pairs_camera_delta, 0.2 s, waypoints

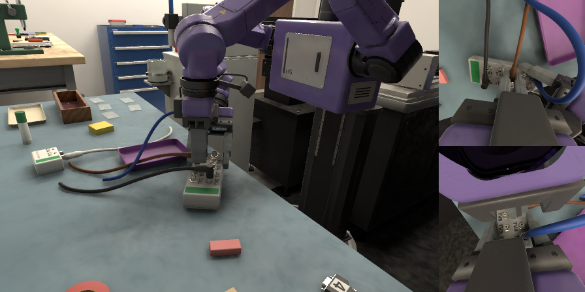R -24 31 613, -7 90 -43, -100 -5 4, 65. L -40 16 579, -3 91 41, 6 -41 91, 12. Camera 1115, 3 -91 -41

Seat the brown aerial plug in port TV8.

R: position x=-1 y=+14 z=+6 rotation rx=+1.3 ry=+0.1 rz=-0.3 grip=-10 | L: position x=-1 y=-11 z=-7 rotation rx=+0.2 ry=+0.1 rz=-0.1 grip=-12
